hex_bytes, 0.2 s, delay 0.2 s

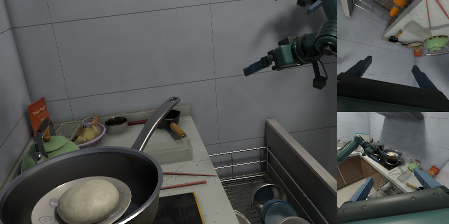R 401 154 1248, -68 24 -69, -72 -39 57, 110. L 228 275 934, -52 47 72, -84 -12 -53, 110. Camera 1385, -4 37 93, 99 11 0

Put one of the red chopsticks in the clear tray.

6FB78D8468008008000009017DE889800800800000
